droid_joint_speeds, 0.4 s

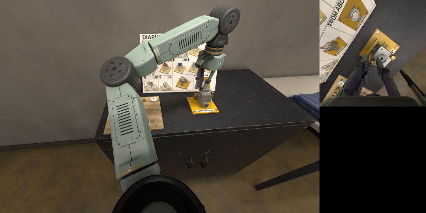R joints -24 109 71 90 71 108 157, 683 -203 111, 0 1 -100, -76 -65 -1, 19. Torso joints 591. Camera 237 -1 423, 71 -1 -71, -2 -100 0

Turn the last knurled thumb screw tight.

[-0.04, 0.12, 0.11, -0.01, -0.12, -0.11, -1.22, 0.84, 0.000]
